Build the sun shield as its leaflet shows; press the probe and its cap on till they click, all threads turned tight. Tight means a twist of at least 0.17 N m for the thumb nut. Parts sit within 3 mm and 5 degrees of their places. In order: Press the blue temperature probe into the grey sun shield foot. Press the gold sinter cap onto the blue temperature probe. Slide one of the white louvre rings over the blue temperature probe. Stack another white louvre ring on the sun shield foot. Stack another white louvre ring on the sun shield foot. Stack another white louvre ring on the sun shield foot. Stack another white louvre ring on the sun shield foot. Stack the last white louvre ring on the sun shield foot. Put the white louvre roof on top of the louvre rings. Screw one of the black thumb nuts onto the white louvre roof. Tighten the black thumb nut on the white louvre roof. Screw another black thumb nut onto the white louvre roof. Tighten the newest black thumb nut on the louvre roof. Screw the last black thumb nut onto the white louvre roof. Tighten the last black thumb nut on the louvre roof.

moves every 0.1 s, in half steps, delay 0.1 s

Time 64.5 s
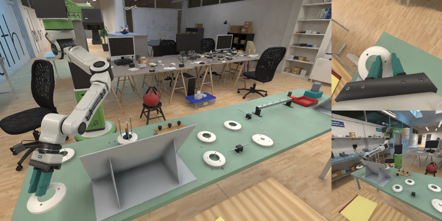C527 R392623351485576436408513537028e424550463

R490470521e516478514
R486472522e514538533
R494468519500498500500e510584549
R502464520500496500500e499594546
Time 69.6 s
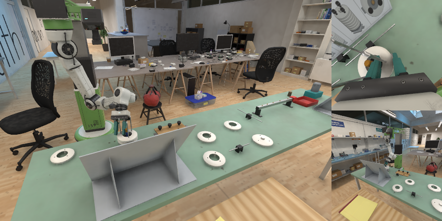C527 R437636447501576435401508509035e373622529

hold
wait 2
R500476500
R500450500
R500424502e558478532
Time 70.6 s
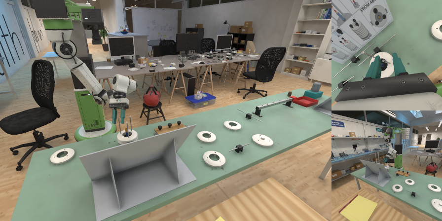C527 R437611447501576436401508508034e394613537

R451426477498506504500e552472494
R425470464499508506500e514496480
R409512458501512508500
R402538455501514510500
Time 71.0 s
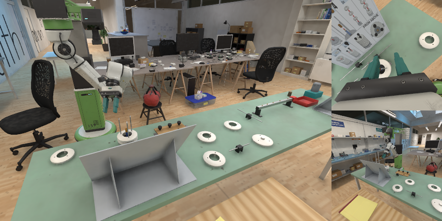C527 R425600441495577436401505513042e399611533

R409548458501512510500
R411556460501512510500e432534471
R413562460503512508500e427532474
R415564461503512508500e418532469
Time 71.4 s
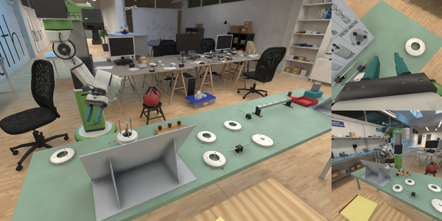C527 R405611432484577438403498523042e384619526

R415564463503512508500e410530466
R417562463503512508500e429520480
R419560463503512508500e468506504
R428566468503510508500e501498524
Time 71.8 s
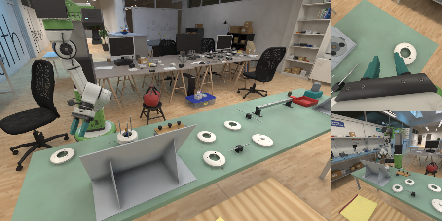C527 R387625424474577441405492531042e370623523

R439570475501510506500e513496529
R460562484500506504500
R483548496
R496528500
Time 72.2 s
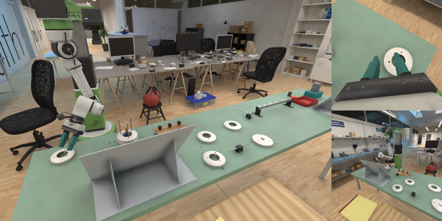C527 R375639419468576443407488536042e373622528

hold
hold
hold
R500510500
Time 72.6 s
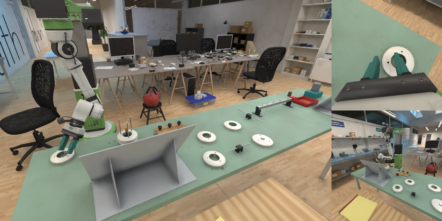C527 R375641419468576443407488536042e373622529

R502522498
R502528498
R500528498
R500526500
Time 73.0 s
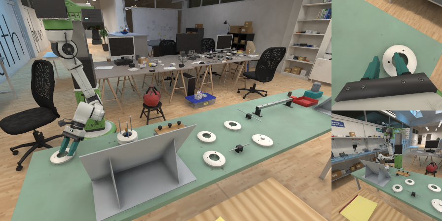C527 R375646419468576443408488536042e374622530

R500524502
R500514502500502500500
R500506500
hold
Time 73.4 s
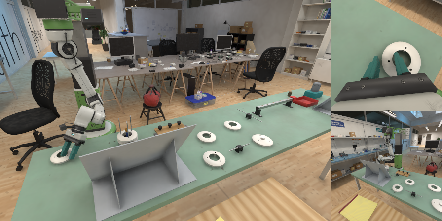C527 R375650419468576444408488537042e375621531

R500498500500500500460
R500498500500500500460
R500500500500500500460
R500500500
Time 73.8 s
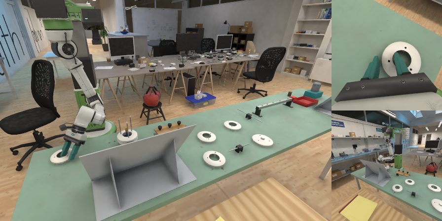C527 R375650419468576444408488537033e375622531

R500500500500500500467
hold
hold
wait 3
R500482500e491502493
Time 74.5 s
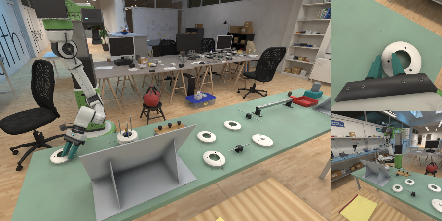C527 R375650419468576444408488537029e375621531

R500460500e488504487
R504434502e485506474
R508420501500502500500e475510459
R515434504500504500500e470510453
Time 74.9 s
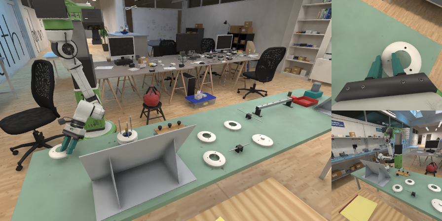C527 R376638419467576444408488537029e371623526

R519458506500506500500
R519472508500506500500e475506461
R519476508500506500500e523496489
R521474506500506500500e568484510
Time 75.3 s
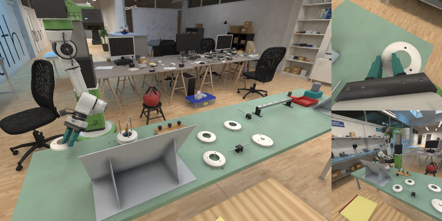C527 R381630421465576445410488541029e369624519

R531464507500510500500e590476514
R550450512498516500500e616460515
R566436517498520500500e628448514
R575430520498522500500e617442505
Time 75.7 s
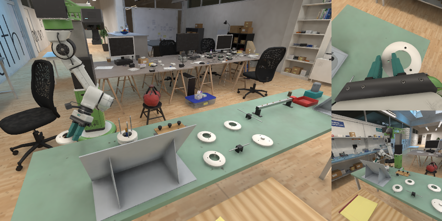C527 R391620423459576450415488551029e393615522

R573430520498522498500e599442499
R573430520498522498500e586440496
R573432520498522500500e578438493
R573434522498522500500e578430499
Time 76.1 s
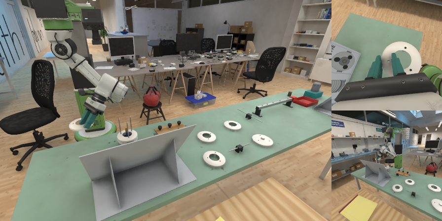C527 R407605427452576456425490565029e413602521

R575434522500522498500e581416507
R579436521500522498500e580404511
R581446523498524500500e570402512
R588462526498526500500e559408509
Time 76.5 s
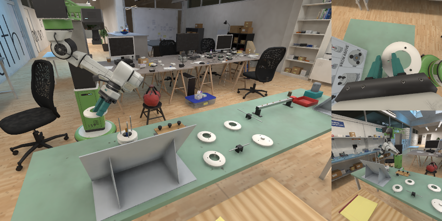C527 R424591432445576465437491577029e430582522

R592484526500526498500e549412505
R589516524500524498500e532436494
R579542523498522498500e521454490
R563556519498518498500e513470488
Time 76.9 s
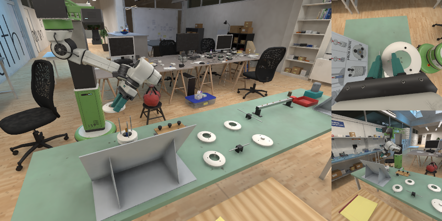C527 R443593437440576474453492588029e438567522

R544556513500512498500e506488485
R523548507500506498500
R508536503
hold
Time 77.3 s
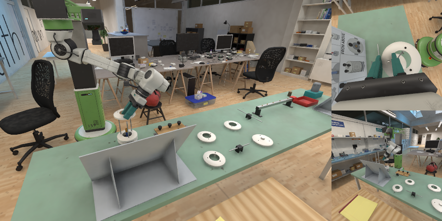C527 R449604439439576477458493590029e438567519

hold
R500500500
hold
R500502500
R498510500
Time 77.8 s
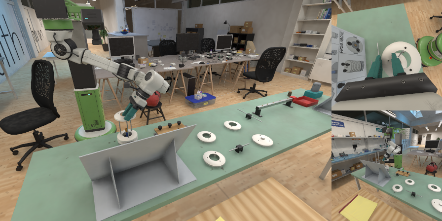C527 R450604439439576477458493590029e438567519

R498520498
R498524498
R498530500
R500544500
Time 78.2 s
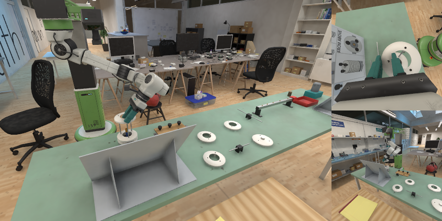C527 R449609439439576478458493590029e437570519

R500554500
R500558500
R500560500e493516489
R500560500e495512489
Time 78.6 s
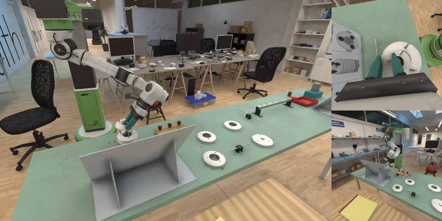C527 R449621439439576477458493590029e435574517

R500552500
R500538500
R500522500
R500510500
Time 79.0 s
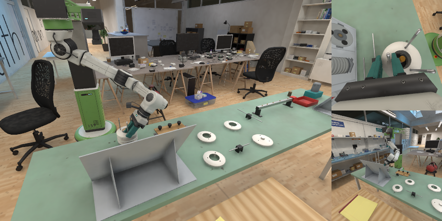C527 R449631439439576477458493590029e433577516

hold
hold
R500502500500500500510
R500500500500500500507
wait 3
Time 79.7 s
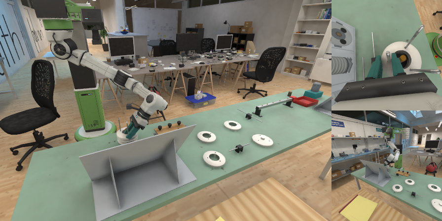C527 R449631439439576477458493590035e433577515

hold
hold
hold
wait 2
R500478500
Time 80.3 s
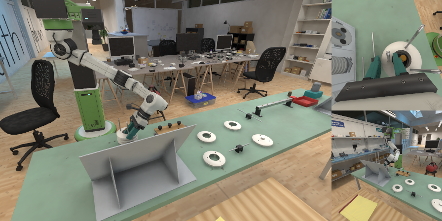C527 R449631439439576477458493590036e433577515

R500452500
R500426500
R500410500
R500400502e519460512
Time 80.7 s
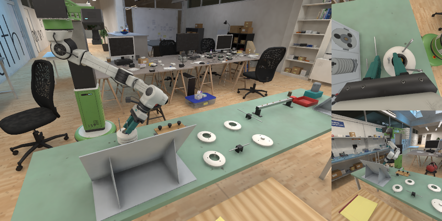C527 R449617439439576477458493590036e435573518

R498402500e521456508
R498420500
R498442500
R500468500
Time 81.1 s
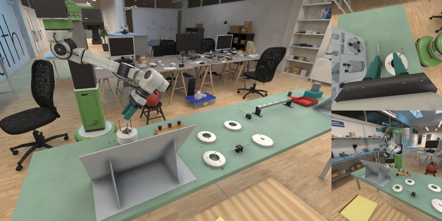C527 R449600439439576477458493590036e439565520

hold
hold
hold
hold
B500503500
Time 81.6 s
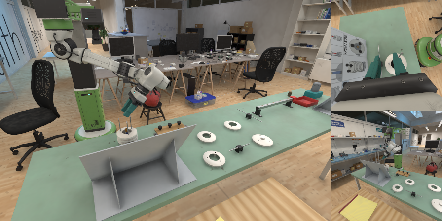C527 R449598439439576477458493590036e439565519

B501508500
B501512500
B501515500
B501518499
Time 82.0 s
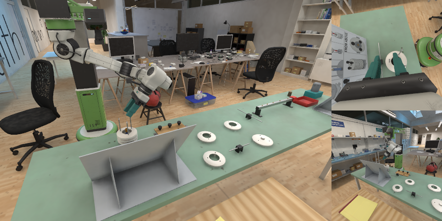C527 R454598440439576477458493590036e444565520

B502522499
B502526500
B502529500
B503532499
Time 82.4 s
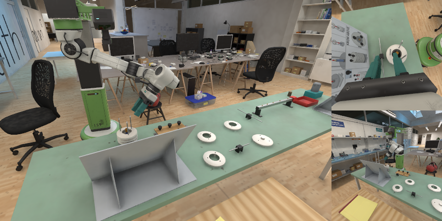C527 R465598442439576478458493590036e455565523

B503536499
B503539500
B503542500
B503544499
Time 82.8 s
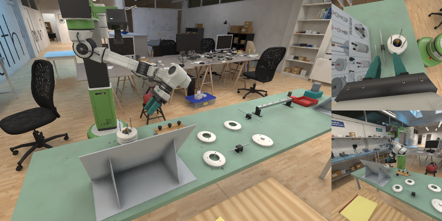C527 R482598445439576478458493590036e472565526

B503546499
B504549499
B504551499
B504552500
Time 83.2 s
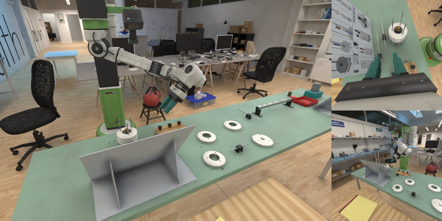C527 R503599449439576478458493591036e493565530

B504554499
B504555499
B504556499
B505557499
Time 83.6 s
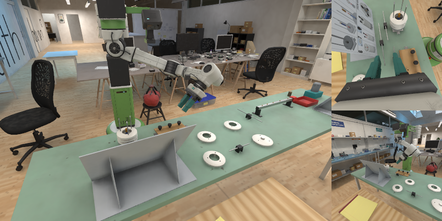C527 R526598453439576478459493591036e517565534

B505557499
B504557499
B504558500
B504557500
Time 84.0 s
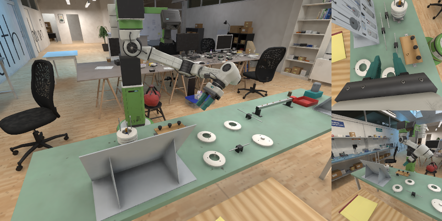C527 R552598458439576478459493591036e542565539

B505556499
B505556499
B504555499
B504553499
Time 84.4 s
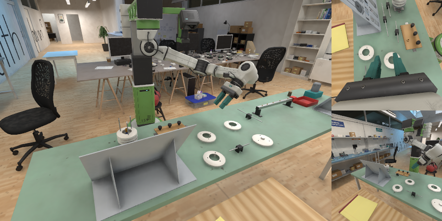C527 R576598462439576478459493591036e567565543

B504551499
B504550499
B503548500
B503546500
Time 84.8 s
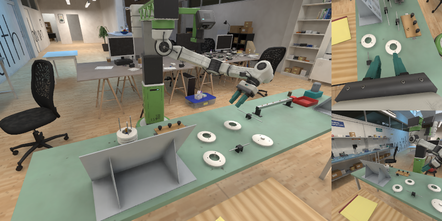C527 R598598466439576478459493591036e589565548

B504543499
B503540499
B503537499
B503535500
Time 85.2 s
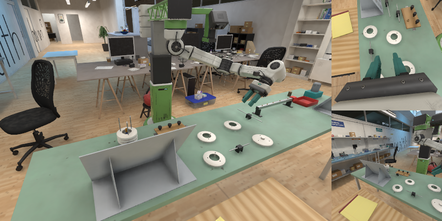C527 R615598470439576479459493591036e606565550

B502532500
B502528499
B502524500
B502520500
